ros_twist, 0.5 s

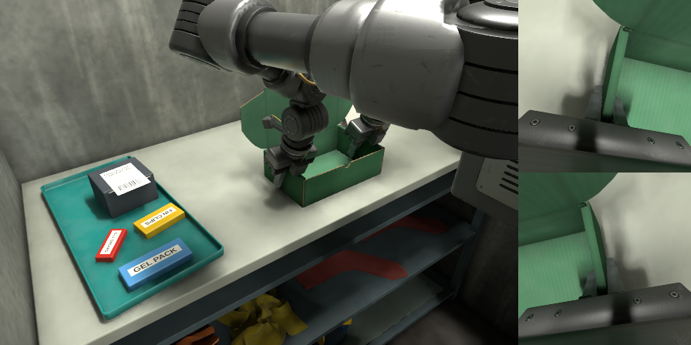R 552 -88 26, 40 -1 -92, 2 -100 2, 9. L 546 157 25, 39 3 -92, 1 -100 -3, 11. Base. Camera -78 560 523, 74 -41 -54, -50 -86 -4

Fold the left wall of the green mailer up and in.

right_twist: {linear: {x: 0.000, y: 0.000, z: 0.000}, angular: {x: 0.00, y: 0.00, z: 0.00}}
right_gripper: {position: 0.001}
left_twist: {linear: {x: -0.001, y: 0.000, z: -0.010}, angular: {x: 0.00, y: 0.00, z: 0.00}}
left_gripper: {position: 0.008}
cmd_vel: {linear: {x: 0.000, y: 0.000}, angular: {z: 0.000}}
